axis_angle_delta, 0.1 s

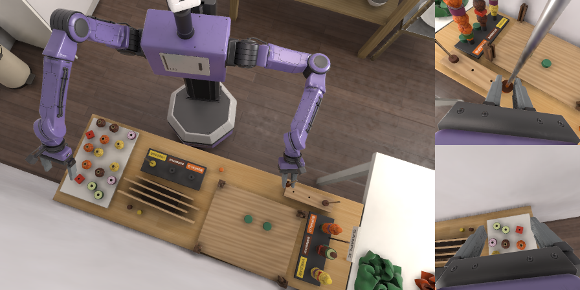R 631 -402 253, 60 -13 -79, -20 -98 0, 94. L 559 484 124, 70 10 -70, 14 -99 -1, 26. Base. Camera 701 207 1303, -23 -3 -97, -12 99 0

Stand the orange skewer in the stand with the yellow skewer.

right position: 0.0 0.0 0.0; rotation: 0.82 -0.03 -0.57 0.1
left position: -1.9 -7.3 -0.4; rotation: -0.12 -0.01 -0.99 4.0; gripper: 2.0
base: 0.0 0.0 0.0
